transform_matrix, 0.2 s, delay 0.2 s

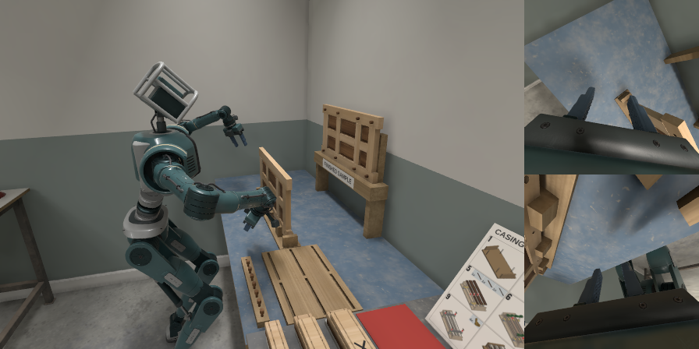R 339 -214 104, -21 57 -79, -63 -70 -34, 35. L 407 402 294, 40 10 -91, 66 -72 21, 59. Base. Camera 175 -1278 692, 19 92 -33, 98 -22 -3
right matrix: 0.747 -0.629 -0.214 0.339 -0.425 -0.700 0.574 -0.214 -0.511 -0.337 -0.791 0.104; gripper: 0.035
left matrix: 0.634 0.661 0.401 0.407 0.686 -0.720 0.102 0.402 0.356 0.211 -0.910 0.294; gripper: 0.059
base: 0.000 0.000 0.000

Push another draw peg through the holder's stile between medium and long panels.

right matrix: 0.583 -0.697 -0.418 0.318 -0.435 -0.702 0.564 -0.316 -0.686 -0.147 -0.713 0.112
left matrix: 0.634 0.661 0.401 0.407 0.686 -0.720 0.102 0.402 0.356 0.210 -0.910 0.294
